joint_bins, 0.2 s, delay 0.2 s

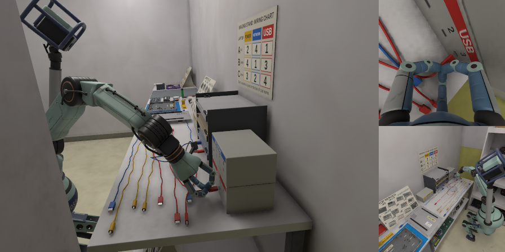R joints 38 34 68 41 44 3, 631 -364 36, 56 0 -83, 38 -89 26, 1, tips 0 -9 133, 6 3 131, -8 6 134. Torso joints 48. Base. Camera 536 -974 448, 8 95 -31, 99 -10 -6

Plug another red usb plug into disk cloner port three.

126 127 130 128 122 133 0 128 128 128 128 128 128 128 128 128 128 128 128 128
